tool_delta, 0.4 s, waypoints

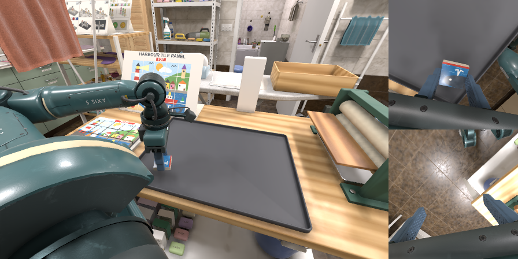R 486 98 -110, 0 100 0, -66 0 75, 110. L -93 335 345, 0 100 1, 3 1 -100, 47. Base. Head 49 34. Camera 1196, 0 56 83, 100 0 0

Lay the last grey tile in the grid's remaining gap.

R500500500 L394465495500501434488
